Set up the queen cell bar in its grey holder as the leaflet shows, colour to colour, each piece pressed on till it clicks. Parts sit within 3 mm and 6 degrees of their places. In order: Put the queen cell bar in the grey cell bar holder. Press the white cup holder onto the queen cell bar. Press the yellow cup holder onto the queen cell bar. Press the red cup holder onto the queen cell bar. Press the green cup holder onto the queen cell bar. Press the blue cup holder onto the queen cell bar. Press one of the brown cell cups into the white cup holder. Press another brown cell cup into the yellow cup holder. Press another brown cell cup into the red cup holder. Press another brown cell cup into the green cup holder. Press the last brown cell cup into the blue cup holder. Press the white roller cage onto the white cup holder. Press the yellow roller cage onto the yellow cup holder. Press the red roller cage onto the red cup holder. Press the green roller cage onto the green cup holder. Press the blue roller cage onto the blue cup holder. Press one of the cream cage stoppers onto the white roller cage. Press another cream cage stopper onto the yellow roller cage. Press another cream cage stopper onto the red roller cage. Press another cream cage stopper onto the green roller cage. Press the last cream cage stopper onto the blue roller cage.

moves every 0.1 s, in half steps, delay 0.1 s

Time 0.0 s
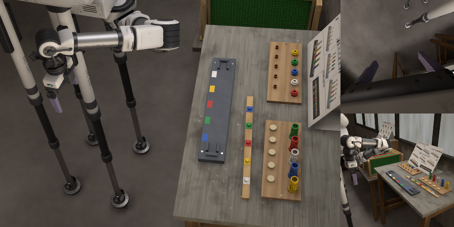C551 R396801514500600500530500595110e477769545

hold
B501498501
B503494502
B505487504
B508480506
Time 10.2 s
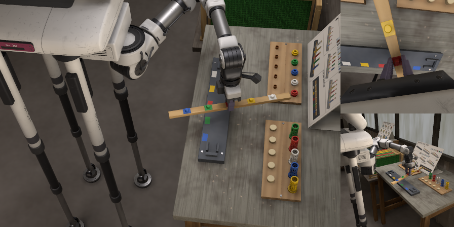C551 R526844533500600500521500402023e504783620

R484500528501436502500e474500525
R485498527500438500500e478516527
R485500527500438500500e474508525
R485502530500436500500e466488522
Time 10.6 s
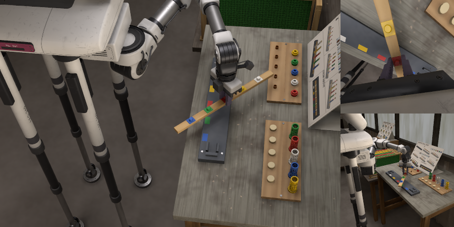C551 R523844539500600499562500422023e499783625

R484516528501436502500e466482519
R484532528501438502500e470486516
R487538525502444499500e474494515
R487534523502450499500
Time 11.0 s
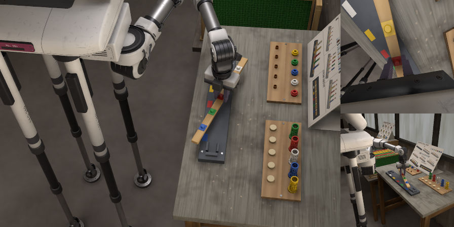C551 R520849545500600500591500458023e492781630

R490524516500460500500
R493514513500470500500
R496508508500484500500
hold
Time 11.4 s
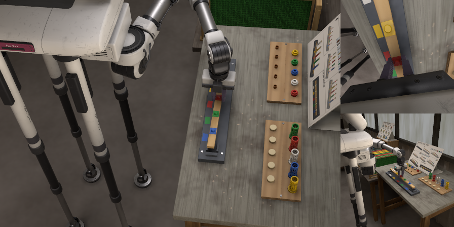C551 R518854548500600500599500484023e488780632

hold
hold
R500500500
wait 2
R502504499
R500508497
R500514497
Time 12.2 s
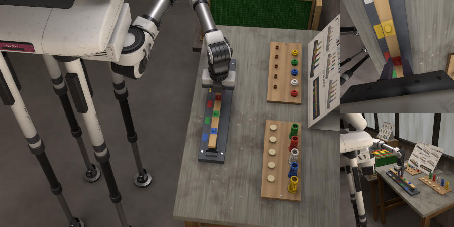C551 R518854548500600500599500484023e488780632

R499518498
R498520501
R500518500
R500514500
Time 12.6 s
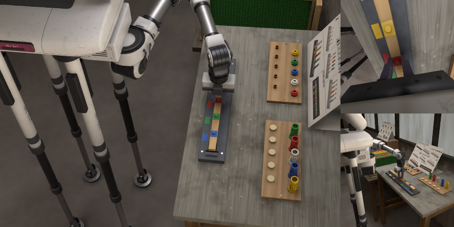C551 R518858548500600500599500484023e489781632

R500512500
R500512500
R500510500
hold
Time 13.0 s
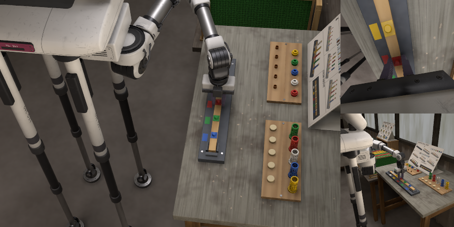C551 R518860548500600500599500484024e490782632

R500504500
hold
hold
hold
R500502500498500501513
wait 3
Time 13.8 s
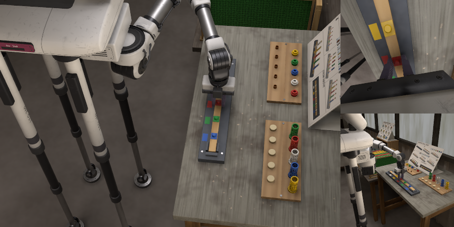C551 R518861548500600501599500484027e490782631

hold
hold
R500496500
R500490500
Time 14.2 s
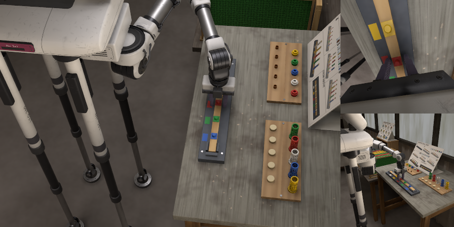C551 R518861548500600500599500484036e490782632

R500484500
R500478500500502500500
R502476499500512500500
R503476500500526500491
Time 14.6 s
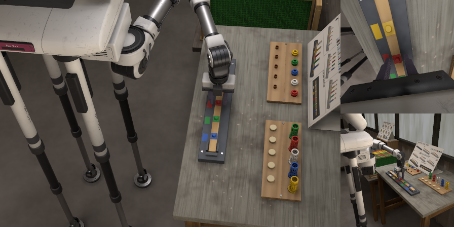C551 R518857548500600500598500482036e489781632

R507480502500544500500
R514484505500556500500
R522488508500568500500e508530507
R530490509500576500500
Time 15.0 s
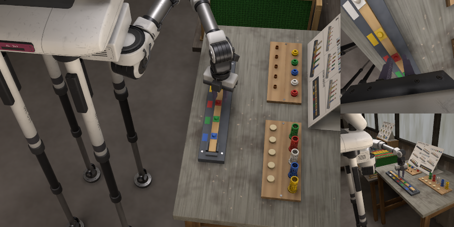C551 R520853549500600500587500451027e489782632

R537492512500578500500
R543494512499578498500
R545494515499580498500
R548496516500580500500
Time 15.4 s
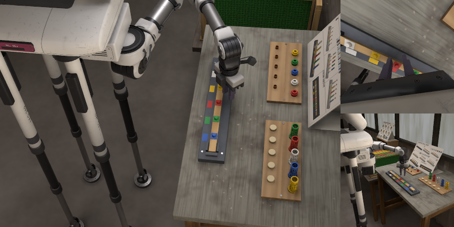C551 R529851552500600500540500408027e491790634

R548498516500578500500
R548498516500578500500
R548498516500580500500
R548500516500580500500
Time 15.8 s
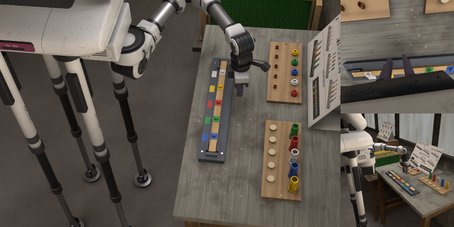C551 R538851555499600500491500400027e493794633

R550500515499578498500e515530496
R548500516500578497500
R548500516500580497500
R548500516500580500500
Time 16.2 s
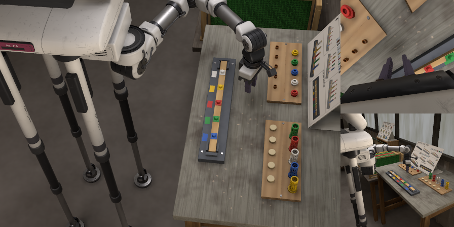C551 R548850558500600500439500421027e497800632

R548500516500580500500
R548502516500578500500
R548502516500578500500
R548500516500580500500
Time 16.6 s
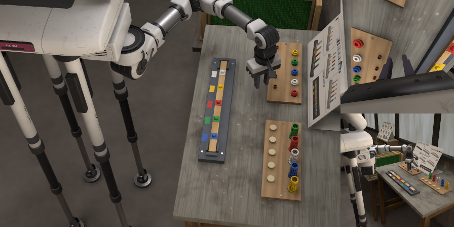C551 R559851561499600500406499467027e500802630

R550500515500580497500
R548500516500578497500
R548502516500578500500
R548502516500580500500
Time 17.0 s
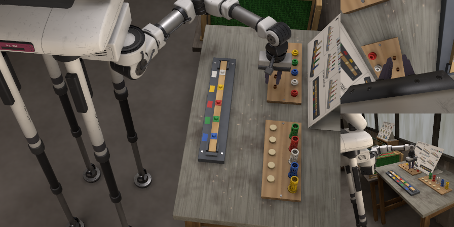C551 R569851564500600500403500524027e504804627

R548502516500580500500
R548502516500580500500
R547504514500578500500
R545506515499578498500
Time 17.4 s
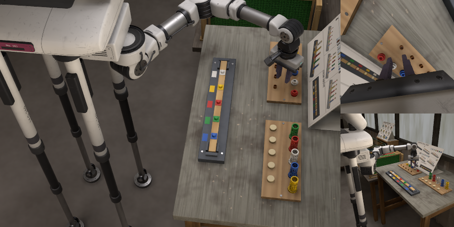C551 R579851567499600500432499573027e508805622

R541506514499580498500
R535508513502578499500
R529508508502572499500
R522510506500564500500
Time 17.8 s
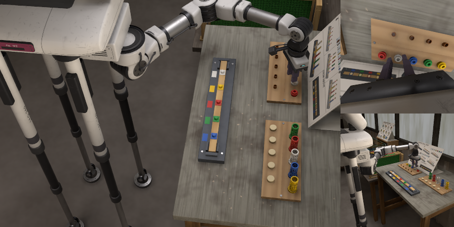C551 R587852570500600500481500598027e512806618

R514510505500552500500
R507508502500538500500
R504504502499520498500
hold
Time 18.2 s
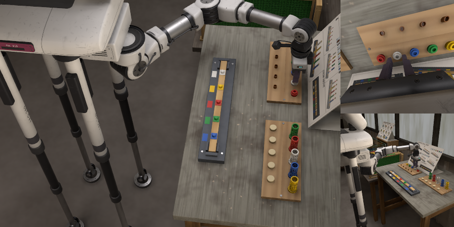C551 R590854571499600500515500599027e513806617

hold
hold
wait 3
R502510499
R502520496
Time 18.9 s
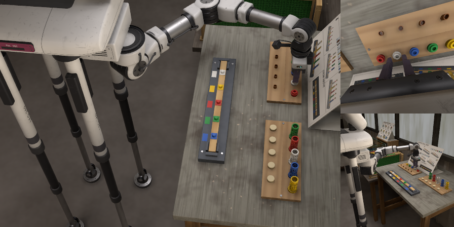C551 R590854571500600500516500599027e513807617

R500524497
R500518500
R500512500
R500510500
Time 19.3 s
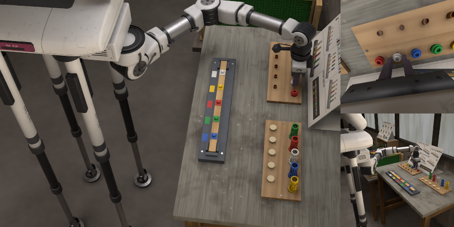C551 R590859570500600500516500599027e513809617

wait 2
R500500500500500500482
hold
R500500500
hold
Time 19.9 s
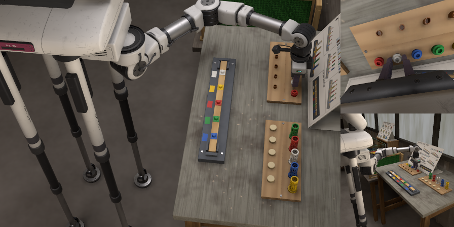C551 R590860570500600500516500599027e513809617

hold
hold
hold
hold
R500484500e503498498
